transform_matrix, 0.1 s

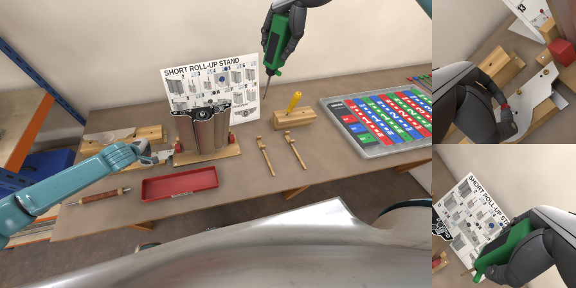R 471 -253 427, 0 0 -100, 95 31 0, 36, tips 15 20 124, 24 71 125, 6 71 125. L 490 175 44, 0 0 -100, -100 4 0, 1, tips 17 -34 106, 19 -56 108, 7 -45 63. Base. Camera 119 -17 623, 53 -13 -84, -24 -97 0
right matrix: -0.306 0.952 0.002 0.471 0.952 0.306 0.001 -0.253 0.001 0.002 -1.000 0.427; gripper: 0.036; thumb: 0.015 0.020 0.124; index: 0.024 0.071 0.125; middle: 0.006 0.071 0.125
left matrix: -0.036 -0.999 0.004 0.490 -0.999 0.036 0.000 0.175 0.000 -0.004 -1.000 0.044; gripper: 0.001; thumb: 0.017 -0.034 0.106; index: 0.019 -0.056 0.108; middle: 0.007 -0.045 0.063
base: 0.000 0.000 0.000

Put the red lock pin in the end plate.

right matrix: -0.306 0.952 0.002 0.470 0.952 0.306 0.001 -0.253 0.000 0.002 -1.000 0.428; gripper: 0.021; thumb: 0.018 0.051 0.115; index: 0.022 0.054 0.120; middle: 0.006 0.056 0.120
left matrix: -0.036 -0.999 0.006 0.491 -0.999 0.036 0.000 0.175 0.000 -0.006 -1.000 0.040; gripper: 0.000; thumb: 0.018 -0.044 0.102; index: 0.021 -0.047 0.103
